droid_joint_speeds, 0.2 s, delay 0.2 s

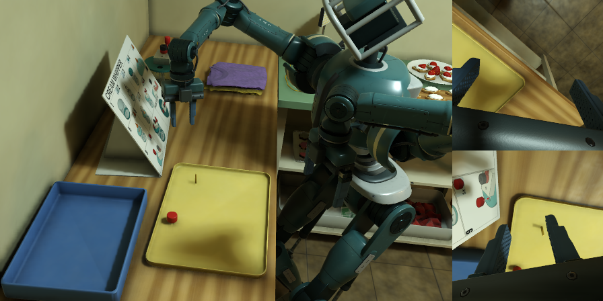R joints 121 42 -116 95 -64 78 142, 483 -192 1014, 1 11 -99, -100 9 0, 43. L joints -9 126 31 125 -50 84 -135, 317 270 1090, 0 0 -100, 0 100 0, 110. Torso joints 354. Base. Camera 888 940 1758, -36 -74 -57, -92 39 7

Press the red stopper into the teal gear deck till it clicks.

[-0.29, -0.84, 0.01, -0.77, 0.16, -0.16, -0.12, 0.61, 0.01, 0.01, 0.01, -0.02, 0.02, 0.02, -0.01, 0.00, -0.010, 0.000, 0.000, 0.00]
